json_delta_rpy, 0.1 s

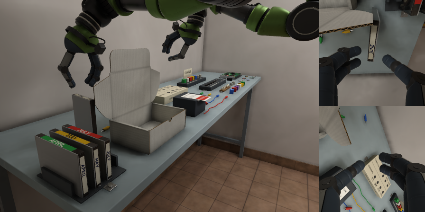R 603 -212 262, 72 0 -69, 66 -31 68, 24, tips 0 -21 146, 12 20 147, -12 20 147. L 681 157 199, 22 -3 -97, 16 99 0, 36, tips 0 27 145, 12 -26 147, -12 -26 147. Camera 171 544 315, 51 -81 -30, -84 -54 1

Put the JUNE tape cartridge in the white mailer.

{"left": {"position": {"x": -0.1, "y": -0.1, "z": -7.7}, "grip": 0.23, "thumb": {"thumb_x": 0.0, "thumb_y": 1.9, "thumb_z": 1.0}, "index": {"index_x": 0.0, "index_y": -2.0, "index_z": 1.0}, "middle": {"middle_x": 0.0, "middle_y": -2.0, "middle_z": 1.0}}}
